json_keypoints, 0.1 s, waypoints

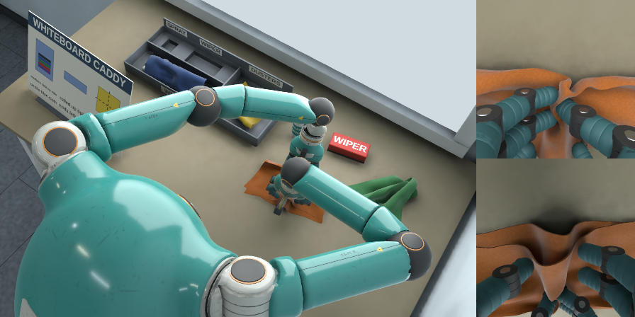R 448 -118 29, 23 12 -96, -20 98 8, 37, tips 0 -28 146, 12 27 146, -12 27 147. L 509 -105 20, -31 -5 -95, 17 -99 0, 0, tips 0 9 145, 12 -6 145, -12 -6 146. Base. Camera -176 -375 1264, 44 30 -85, 60 -80 3
{"right": {"points": [419.8, -133.1, 144.8, 453.5, -146.1, 26.8, 442.2, -90.0, 31.4], "thumb": [0.0, -27.7, 145.6], "index": [11.5, 26.9, 146.4], "middle": [-11.5, 26.9, 146.5]}, "left": {"points": [545.9, -99.5, 134.3, 511.0, -115.3, 20.1, 507.6, -95.6, 20.2], "thumb": [0.0, 8.9, 144.9], "index": [11.5, -5.8, 145.4], "middle": [-11.5, -5.6, 146.2]}, "base": [0.0, 0.0, 0.000]}

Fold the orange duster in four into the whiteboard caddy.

{"right": {"points": [421.4, -131.7, 135.4, 455.3, -145.0, 17.4, 443.9, -88.2, 22.1], "thumb": [0.0, -28.0, 145.6], "index": [11.5, 27.2, 146.5], "middle": [-11.5, 27.3, 146.8]}, "left": {"points": [546.1, -98.6, 132.6, 511.0, -114.4, 18.5, 507.6, -94.7, 18.5], "thumb": [0.0, -15.9, 130.0], "index": [11.5, 11.9, 136.0], "middle": [-11.5, 14.1, 135.5]}, "base": [0.3, -0.5, 0.000]}
